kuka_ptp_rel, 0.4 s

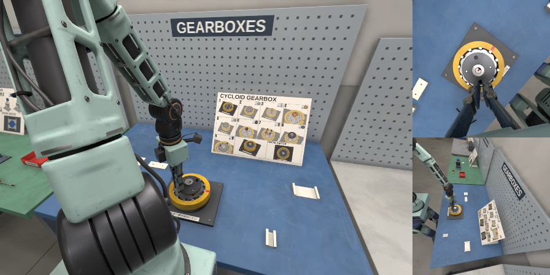R joints -52 25 -39 138 36 27 22, 337 89 101, 0 0 -100, -62 -78 0, 8. Torso joints 440. Base. Camera -72 -148 584, 80 25 -54, 28 -96 -3

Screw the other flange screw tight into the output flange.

PTP_REL {A1 -9.02, A2 5.49, A3 -10.95, A4 -1.26, A5 11.14, A6 5.52, A7 36.50}
GRIP(17.9)
SET_torso({t1 0.9})
